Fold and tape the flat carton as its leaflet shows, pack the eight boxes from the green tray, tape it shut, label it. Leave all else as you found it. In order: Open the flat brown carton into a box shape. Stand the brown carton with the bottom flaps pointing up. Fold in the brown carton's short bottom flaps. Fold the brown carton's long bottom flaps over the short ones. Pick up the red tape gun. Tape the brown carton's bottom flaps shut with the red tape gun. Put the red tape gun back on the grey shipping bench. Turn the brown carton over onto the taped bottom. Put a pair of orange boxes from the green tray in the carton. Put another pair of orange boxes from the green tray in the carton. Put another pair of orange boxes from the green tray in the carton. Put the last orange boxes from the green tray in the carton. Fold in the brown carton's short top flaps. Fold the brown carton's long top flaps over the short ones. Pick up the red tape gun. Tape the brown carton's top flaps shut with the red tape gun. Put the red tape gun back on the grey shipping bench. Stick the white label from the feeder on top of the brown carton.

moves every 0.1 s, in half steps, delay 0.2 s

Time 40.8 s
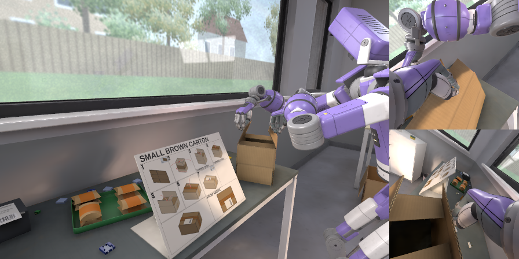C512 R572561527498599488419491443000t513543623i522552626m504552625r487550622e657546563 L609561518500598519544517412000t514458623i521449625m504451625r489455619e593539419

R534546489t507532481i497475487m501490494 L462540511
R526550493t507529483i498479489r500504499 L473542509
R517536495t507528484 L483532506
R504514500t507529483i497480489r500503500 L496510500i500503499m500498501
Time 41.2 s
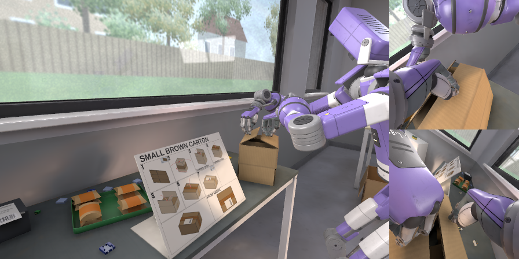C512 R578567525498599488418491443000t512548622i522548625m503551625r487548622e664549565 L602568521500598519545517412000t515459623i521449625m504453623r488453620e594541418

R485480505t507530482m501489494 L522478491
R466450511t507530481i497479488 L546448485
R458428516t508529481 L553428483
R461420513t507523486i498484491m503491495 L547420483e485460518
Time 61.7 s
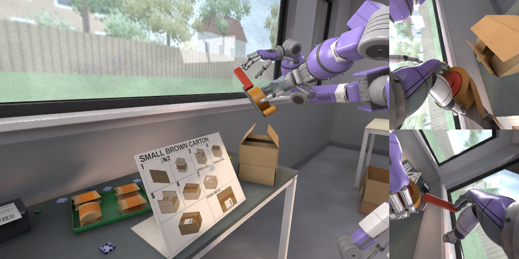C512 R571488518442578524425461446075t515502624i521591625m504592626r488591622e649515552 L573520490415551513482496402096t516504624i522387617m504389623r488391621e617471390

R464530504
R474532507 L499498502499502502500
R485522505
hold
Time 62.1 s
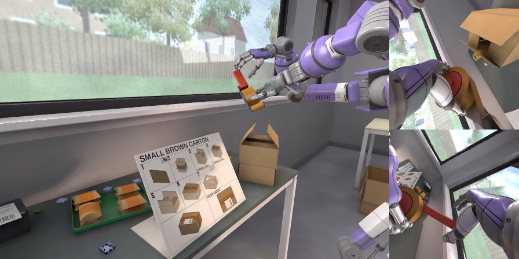C512 R562491517445580523424463446075t515502624i521591625m504592626r488591622e646516549 L569520493413545517474486405096t516504624i522387617m504389623r488391621e618469393

hold
hold
hold
hold
Re513482516
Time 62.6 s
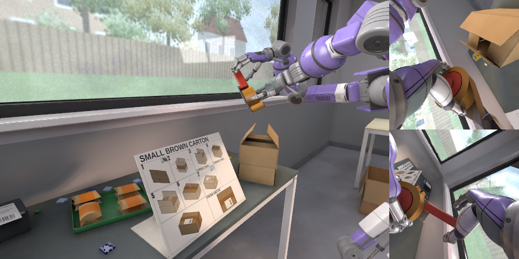C512 R561493517444580523424463446075t515502624i521591625m504592626r488591622e646517549 L569520492413545517474486405096t516504624i522387617m504389623r488391621e618469393

Re524466526
Re531456531
Re532454529
Re530456524 L500498500
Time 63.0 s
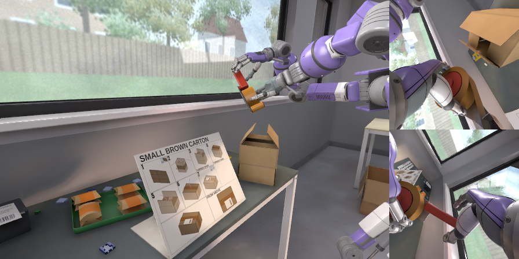C512 R561493517444579524424463446075t515502624i521591625m504592626r488591622e650511553 L569520492413545518474486405096t516504624i522387617m504389623r488391621e618469393

Re525458518
Re526460516
R502500501498500499500e523464513
Re514478507
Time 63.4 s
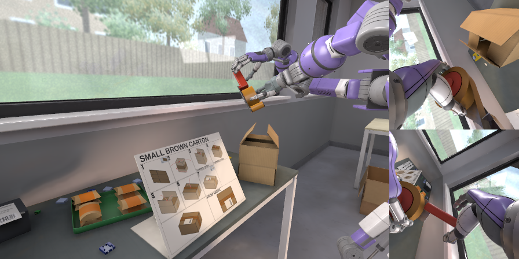C512 R561493517444580524424463446075t515502624i521591625m504592626r488591622e656502558 L569520492413545517474486405096t516504624i522387617m504389623r488391621e618469393

hold
hold
hold
R493512502 Lt496471500i498512504m500520502r502509503
R485526505500498500500
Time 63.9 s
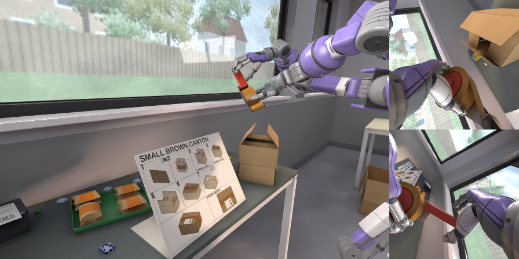C512 R561493517444580523424463447075t515502624i521591625m504592626r488591622e658499559 L569520492413545517474486405096t516504624i522387617m504389623r488391621e618469393

R478538509500500496500
R472544513500502494500
R472544513502504494500
R474542512502504494500
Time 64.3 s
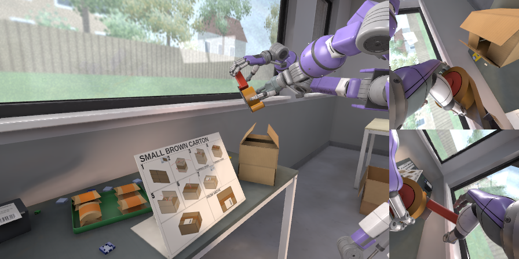C512 R558499519446581523423464447075t515502624i521591625m504592626r488591622e656502558 L569520493413545517474486405096t516504624i522387617m504389623r488391621e618469393

R479534509
R485526507
R492516504
hold
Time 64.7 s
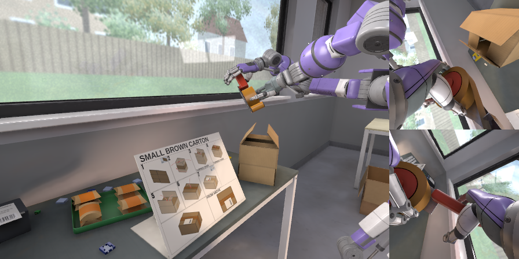C512 R553507521449582525421467448075t515502624i521591625m504592626r488591622e654505557 L569520492413545517474486405096t516504624i522387617m504389623r488391621e618469393

R500498500
hold
Rt501501500i500501500
Rt517510502i501509499m500504500r500501500
Rt543532495i502525493m500518500r499510499
Rt555557479i504540482m500539493r498525495
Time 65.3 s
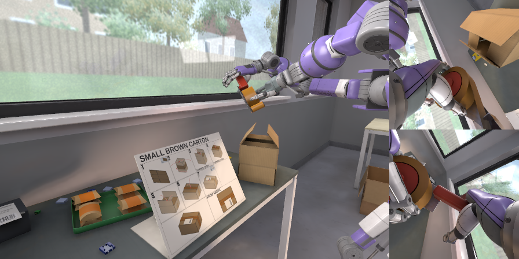C512 R552508522449582525421467448075t516502624i521592625m504592626r488592622e654505557 L569520492413545517474486405096t516504624i522387617m504389623r488391621e618469393

Rt538574460i505541474m501547484r496544483
Rt499574453i504524482m501536482r496537482
R503500492498500499500t487551463i502511490m501519487r497521487
Rt486539471i501504496m500510491r499509492 Lt502463500i498515505m499514501r499497498
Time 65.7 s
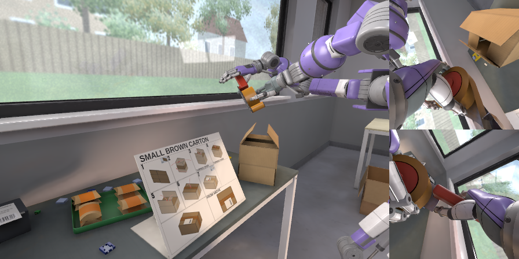C512 R552509523449582527421468448061t570561606i525636604m504637616r485628612e655505557 L569520492412545517474486404096t516505624i522387618m505390623r488392621e619469392

Rt492530478i499482513m500497503r499503496
Rt491518490i496431517m500449520r501476514
Rt477512495i494404485m500401500r505421513 Lr500504501
R503492482t464502501i495425451m501404457r507400474
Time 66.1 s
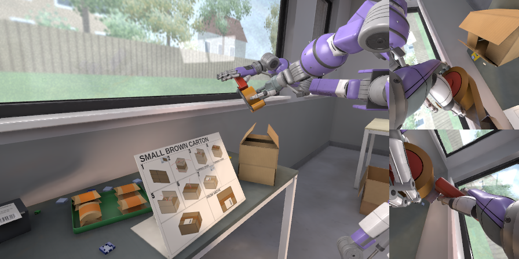C512 R552509524447580530423470444058t574565602i526631608m505646610r483641602e655505557 L569520491413546517474485405096t515505624i523387618m506389623r487390620e619468392

Rt466499500i497468452m502444442r505428445
Rt479499498r502474446
Ri500500488m500499488
R502498494t496500498i500500488m500500494r501501489 Lt496464500i499517505r501503501
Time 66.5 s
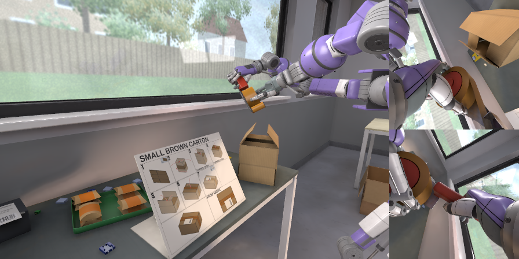C512 R552508522448582526422468447000t538566603i520541576m506540575r490537574e655505557 L570520492413545518473486405096t518504624i522386618m505389623r487392620e618469392

Rt496499499i500501487m500501493r501501490 L497500501t497474501i499513504m500512501r501502501
Rt498498498i500502486m500501493r501501489 Lt499491501i500504502m500504501r500501500
Rt499499498i501502486m500501492r500502489 L498500499t500501500i500499500m500499500r500499500
Ri501503485m500502492r500502488 L498500499i500499499m500499499r500499499
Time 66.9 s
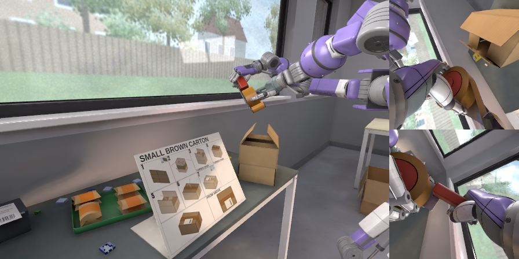C512 R551509522449582526421467448000t533564602i520540574m505538570r490537566e654505557 L570520492413545518473486405096t518504624i522386617m505388623r487392620e618469392

Ri501504485m500502491r500503488 Lt499502500i500500499m500499499r500498499
Ri501505485m500503491r500504488 Lt499501500i499499499m500498498r500497498
Rt500501499i500505485m500504491 Lt499504500i499494496m500495497r500494496
Ri500505484r500505488 Lt498513495i499488492m499490493r501491494
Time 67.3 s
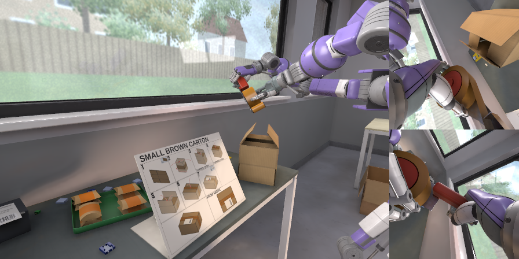C512 R552509522448582526421467448000t533563600i521539572m506537568r490536564e654505557 L569520492413545518473486405096t519510623i522383616m505387622r487390619e618469392

Rt500502499i500505485m500505491r500506488 Lt497520488m499489491r501484489
Rt500502500i500505485m499506491 Lt497522483m499491492
Ri500505485r499507487 Lt498517484m500496496r500493495
Rt500503500i500505484m499507491 Lt498503496i500499499m500501500r500500501
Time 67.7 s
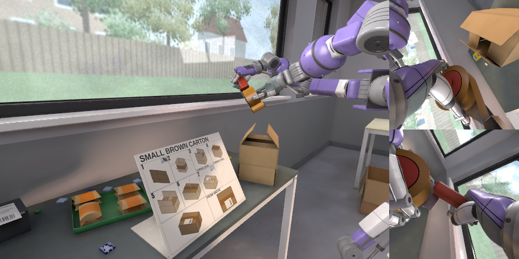C512 R552509522449582526421467448000t534563600i520539571m506537567r491535564e654505557 L569520492412545518474486405096t517527616i521372608m504376614r488377610e618469392

Rr499507486 Lt499497503m500502502r500503502
Rt501503500m500507492 Lt500495505r500502502
Rt501504499i500504484
Rr499507486
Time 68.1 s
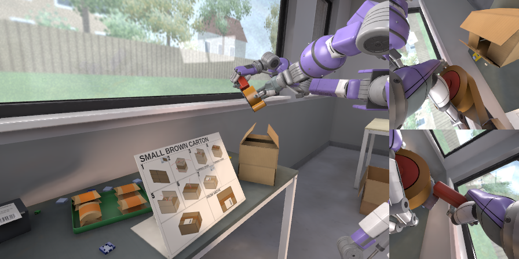C512 R552509522449582526421467448000t535564602i520539571m505537567r490535563e654505557 L569520492413545518474486405096t515534609i521371607m504375613r488375609e618469392

Ri500504483 Lt500498502i500501502
Rt499505498r499507485 Lt500498502i500503503
Rt499505497 Lt500498502i500504504
Ri499504483 Lt500497501i500505504
Rt499505496i499504482 Lt500498500
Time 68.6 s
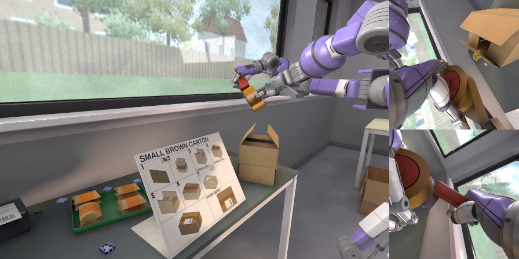C512 R552509522448582526421467447000t535564603i520539570m506536567r490535563e654505557 L569520492413545518474486405096t515532612i521373610m504375613r488375610e618469392

hold
Rt499505496 L500500500t500499500
Rt499505496m499508493 L501500498t500499500
Ri499504482r500507485 L499500497t500501500
Rt499505497 Lt500501500
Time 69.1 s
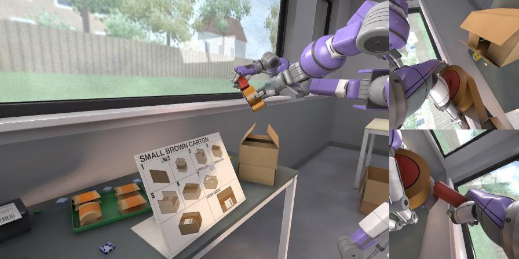C512 R552509522448582526421467447000t535565602i520538570m506536567r490535563e654505557 L569520492413545518474486405096t515531611i521377613m504375613r488375610e618469392

L503498497t500502499
Rt499505497r499507484 L526496493
R504498501 L548492486t500499501
R513496511500502500500t499506497m500508494 L555490478t500498502
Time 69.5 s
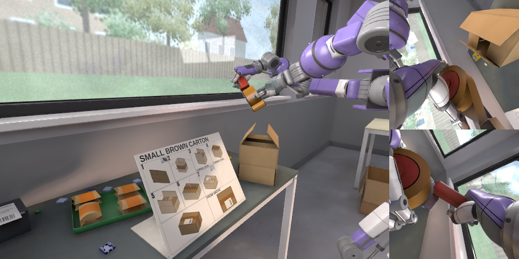C512 R552509522449582526421467448000t535565602i520538570m505536567r491535563e654505557 L571520491413545518474486405096t515533610i521377613m504375613r488375610e619469391

R524494526503504503500 L552490470
R545492551506506507500 L535488462501498498500
R563490572511508510500t499506496 L523488460504496495500
R574488583512510513500e592498545 L513494475510488485500
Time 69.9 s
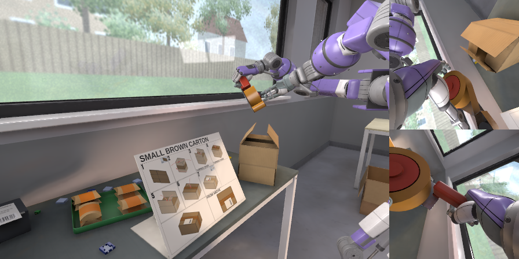C512 R556508527446579531421466448000t535565603i520538570m506537567r490535563e660506560 L581518485413545517474487404096t515531612i521377613m504375613r488375610e621467384

R574488583512510513500 L505502498516480474500
R573490585512510513500t499506495 L498508510518476468500
R571492584515510512500 L496512516520476469500
R572488582515510512500m499508494 L497508514520474469500e489514517
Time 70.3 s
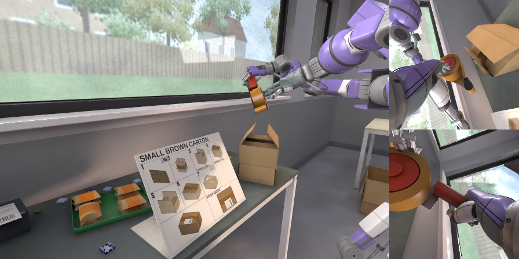C512 R571505545441568543421463450000t535565602i520538570m506537567r490535563e681506569 L583518483419557512485500401096t515531612i521377613m504375613r488375610e620469381

R571488580512510513500 L500508513520476469500e491512512
R570490581512510513500r499507484 L499508515522476470500
R571490584514510514500 L497508514523474468500
R566490580515510510500 L495510513521474467500
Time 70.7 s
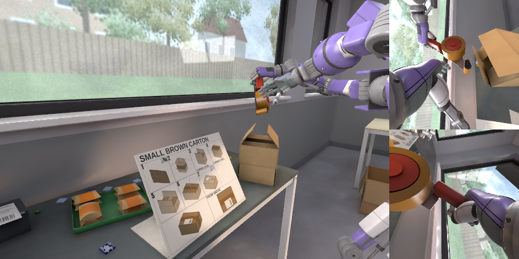C512 R586503563438556555422461451000t535566601i520538570m505537567r490535563e703506572 L583521486432573509505516401096t515531612i521377613m504375613r488375610e618473384

R558488573515508506500 L495510513523474466500
R548488567519508501500t499505497r499507483 L496512516527470461500
R535488560521506495500e535498492 L496514516529466457500e487526512
R525490552522506491500 L496516518529464455500e488526515
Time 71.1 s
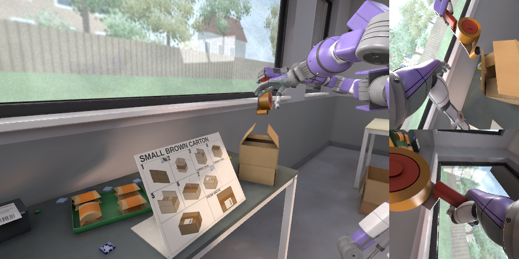C512 R599500580439543566421463451000t535566601i520538570m505537567r490535563e719503569 L583523489451587511531528409096t515531612i521377613m504375613r488375610e615478387

R521492546523504489500 L495520519530462454500e487532512
R515504535526502488500 L497526525533462450500e484540520
R510512525526500488500 L500532530533462450500
R503530514525496490500 L503540537533462452500
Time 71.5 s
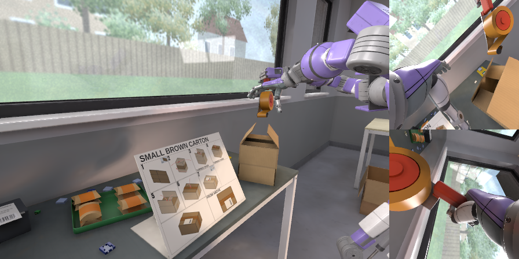C512 R603499590443534575418478447000t535565602i520538570m505537567r490535562e723502568 L583528493479595521563530429096t515531612i521377613m504375613r488375610e612485390

R499546504525492490500 L506550543529464455500
R495560490522488493500m500508495 L509550546527470463500
R491570478519486494500r500508483 L511552545522476470500
R485584465517484495500t498505497 L513554545515482476500e495546541
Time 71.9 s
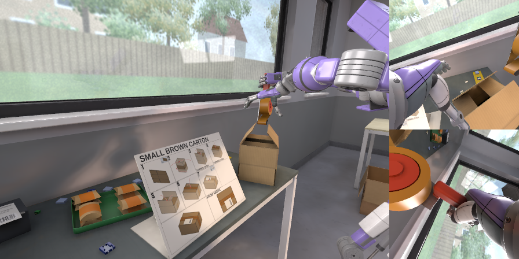C512 R603507591441522577420494440000t535565602i520538570m505537567r490535562e725502568 L585537503502592540587518454096t515531612i521377613m504375613r488375610e609497396

R481590459512482496500 L515550546510488485500e499538544
R484580462508484496500 L513540539508492490500e500532534
R488564468506486496500 L512532530507494494500
R492534480503492497500 L505518515503496497500
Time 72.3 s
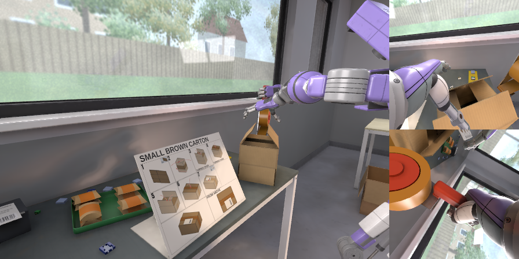C512 R599525584432516572428503431000t535565602i520538570m506537567r491535562e723507568 L588548513510587548593510464096t515531612i521377613m504375613r488375610e608505405

Rt499505497i499505482r499507483 L502506505
hold
R502502501
hold
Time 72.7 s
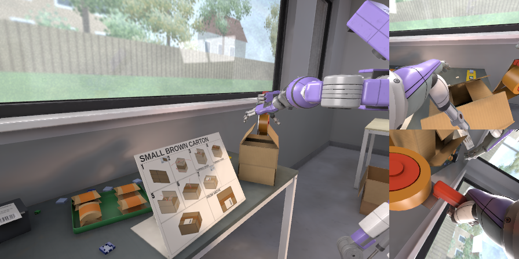C512 R598529581430515570430505429000t535565602i520538570m506537567r491535562e722509569 L589550515510586550594509466096t515531612i521377613m504375613r488375610e608508407

Rt499504496
Rm499509495
R500496496502496501500 L500502500t500494503i500506504m500506504r500507505
R498490489506490502500 L500504500t500490506i500511508m500511508r500512508
R496490488506488502500t499504498 L501512498t500489507i500512508m500512508r500513509
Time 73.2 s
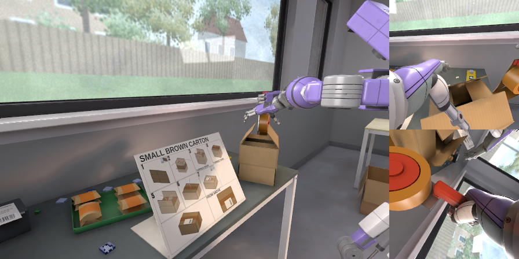C512 R598529581429514569431505428000t535566601i520538570m505537567r491535562e722509569 L589550515510586550594509466096t515530612i521378613m504377614r488376611e608508407

R495494490504492501500r499507484 L501522498i500512508m500512508r500512507
R496500492 L498528499i500512506m500512505r500512504
R497502490501500498500t499504498 L500530500t500497502i500512504m500512503r500513502
R499504491501500498500 L500530500t500495503i500512502m500512501r500511501
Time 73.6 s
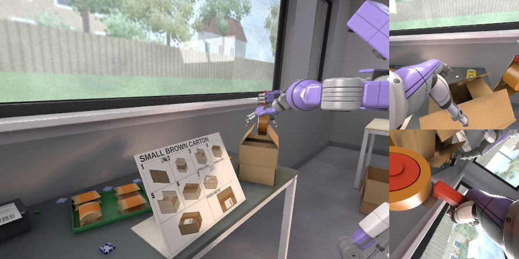C512 R597527579425511565435506424000t535565601i520538570m505537567r491535562e722509569 L589554515510586550594509466096t515519620i521393623m504392625r488393621e609510407

R499502491 L500530500t500493503i500510500m500512500r500512500
R496500492501500498500 L500530500t500489504i500511500m500512500r500501500e502512501
R496500492 L503528499t500487502i500511500m500512500
R496502492501500498500 L501524498t500495501i500505500m499500500
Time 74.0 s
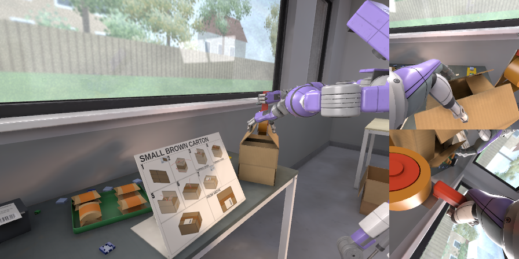C512 R597528577425510565435507424000t535565602i520538570m505537567r491535562e722509569 L589560515510586550594509466089t515512623i521408625m504408625r488405621e609514407

R497502490 L500524500t500505499i500504500m499498500
R496500492 L500522500t500494502m499502500r500501500
R498502493501500498500 L502522501t499491502
R498502493m499508494 L502524501
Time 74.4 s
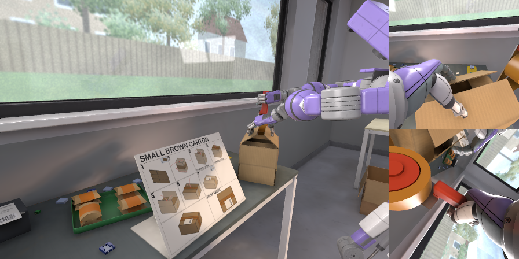C512 R596528576425510565435508424000t535565602i520538570m505537567r491535562e721509569 L588564515510586550594509466083t517510624i521415626m504408625r488402621e609516407

R496502492r498507483 L500524500r500501500
R496500492 L500526500t499494501i500501500
R496500492501500498500 L500528500t499493501i500502500m500504500r500502500
R496500492 L502530501498500499500t498492501i500503500m500504500
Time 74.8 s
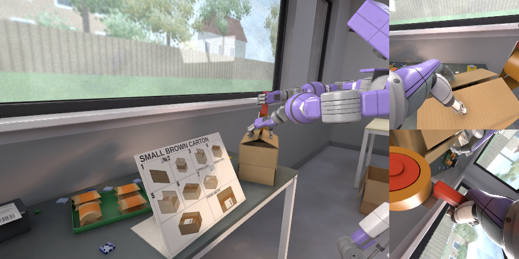C512 R596528574425510565435508424000t535565602i520538570m505537567r490535562e720509569 L588567515510586550593509466073t517502626i521416626m505411625r488403621e609518407

R496502492 L502532501t498492500i500503500r499503501
R496502494r499508484 L502530501t498491500i500504500m499504500
L502526501t498490500i500504500m499504500
Lt498489500i500505500m500505500r498503501
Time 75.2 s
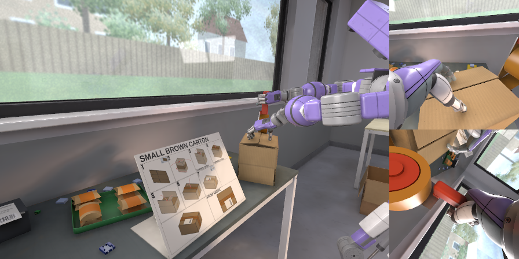C512 R595528572425510566435509425000t535565602i520538570m505537567r490535562e719509569 L589569514509586550593510465065t518497626i521419626m504415625r489402621e610520407

Rm500509495 Lt498487499i500504499
Lt497486499i500503499m500503500r498504501
L499516502t497485498i500502499
Ri500505482 Lt497485498i500502500m500502500
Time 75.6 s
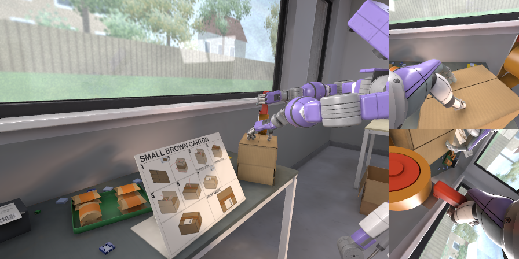C512 R595528572425510566435509425000t535565602i520538570m506537567r490535562e719509569 L589570515509586550593510466051t519488625i521425625m504420625r489400621e610521407

Lt497485497i500502500
R494502493498500499500r499508483 Lt497493499i500499501m500500499r498504501
R488502487494500500500 Lt497502500i500496500m500498500
R485502484493500502500i499505482 Lt497508501i500494500m500497500r498503501
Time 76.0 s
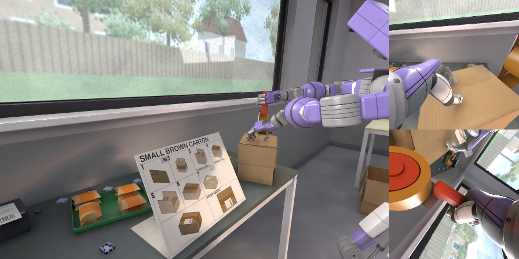C512 R595528572425510566435509425000t535565602i520538570m506537567r490535562e719509570 L588570515508586550593511466035t518474623i521427625m504422625r489400621e610521407

R485502484491500501500 Lt497510501i500495500m500497501
R488500485 Lt498511501i500496500m500497500
Rr500507483 Lt498511501i500497500
Lt498510501i500497500
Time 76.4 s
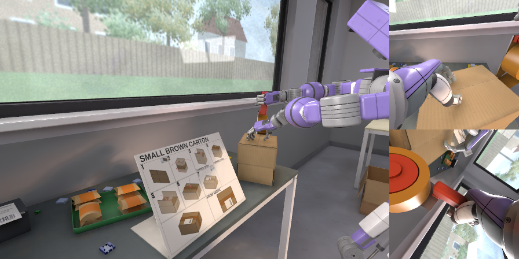C512 R593528570425510565435508424000t535564602i520538570m506537567r490535562e716509570 L588570515508586550593511466044t517478623i521420625m504418625r489400621e610521407

Rt499506497
R498496493t499506496 Lt498509501
R495486492
R492476488m499508495 Li500499500
R492468486 Lm500499500
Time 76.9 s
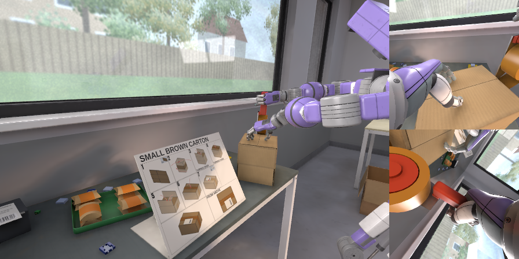C512 R592528570425510565435509424000t535565602i520538570m506537567r490535562e716509570 L588570515508586550594511466050t517482624i521417625m504417625r489401621e610521407

R494464483490502503500
R494464481493502502500t499507496i500506482
R492464476496500500500
R488462470501500498500
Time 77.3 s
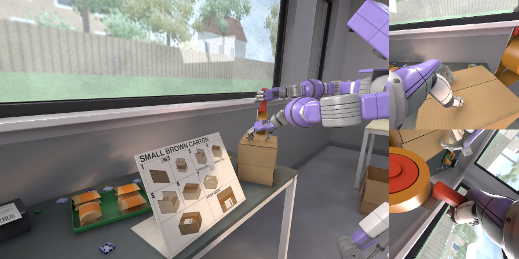C512 R592522568426509566435511425000t535565602i520538570m505536567r490535562e715508570 L588570515508586550594511466052t517483624i521417625m504416625r488401621e610521407

R485464460506500496500t499507495
R483470453508502495500
R482480451510502495500
R481486448510500495500
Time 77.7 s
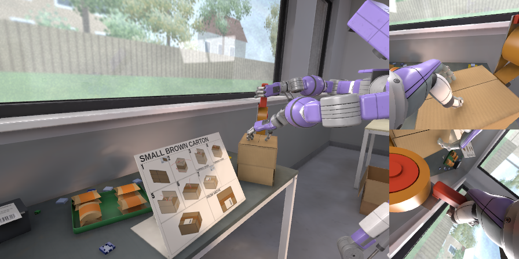C512 R589515561426505567436522427000t535565602i520538570m505536567r491535562e709507571 L588570515508586550594511466052t517483624i521417625m504416625r488401621e610521407

R479492447510500495500
R480494446510500495500t499507495
R480496446510500495500m500509494
R480500446511500493500
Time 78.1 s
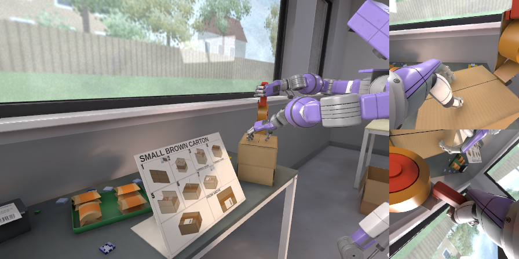C512 R586513552426498567437536431000t535565602i520538570m505536567r491535562e700507572 L588570515508586550594511466052t517483624i521417625m504416625r488401621e610521407

R479504447511502493500e436492493
R480506450510502495500 Lt498506500
R482504451505500498500
R484504456499500497500 L504512501
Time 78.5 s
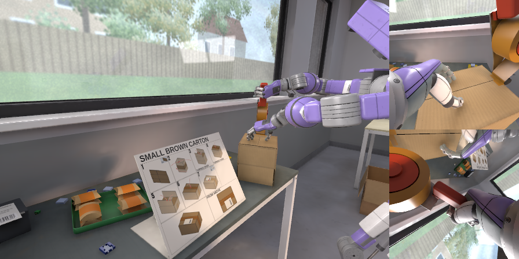C512 R582513542426492567439549438000t535565602i520538569m505536567r491535562e688506571 L588570515508586550594511466052t517484624i521417625m504416625r488401621e610521407

R486504463m500509495 L504506500
R489506472 L505492498504502495500e496492492
R494508483 L512478496510498495500r499501501
R495508483 L537474499525490496500t499502500i500499500r500514500
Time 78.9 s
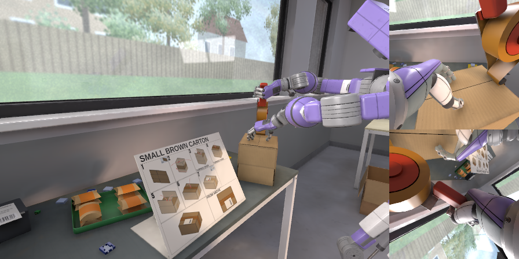C512 R579512534425492566441552439000t535565601i520538569m506536567r491535562e680505569 L589569514509586550594510466057t516488624i521417625m504416625r488401621e610520407

R494510483495502502500 L561482501539484498500
R491512478497500503500 L575488504548482497500e526598476
R490512475497500501500 L576490509550480497500t500501500e536606488
R486514463500500500500e459496485 L575496517549480499500e549608505
